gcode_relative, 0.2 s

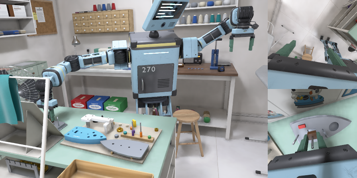R 377 -692 938, 0 -1 -100, -43 -90 1, 29. L 316 485 1271, 0 0 -100, 0 -100 0, 110. Base. Camera 1521 -241 1460, -95 5 -31, 7 100 -5

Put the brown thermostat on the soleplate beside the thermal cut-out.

T1 G91 G1 X0.0 Y0.3 Z-4.2 A0.0 B0.0 C0.0 S0.0
